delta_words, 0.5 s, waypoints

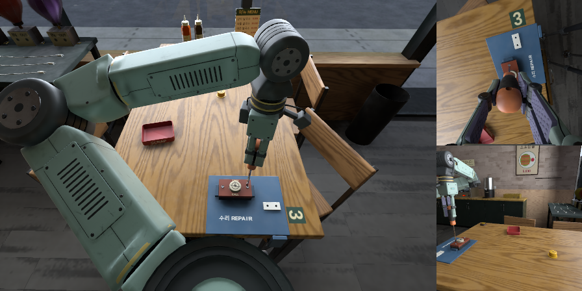R 91 389 305, 0 100 0, -29 0 -96, 31. Base. Head 0 50. Camera 598, 0 77 64, 100 0 0

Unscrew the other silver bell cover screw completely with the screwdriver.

R left 1 down 1 near 2 cw 67 close 9
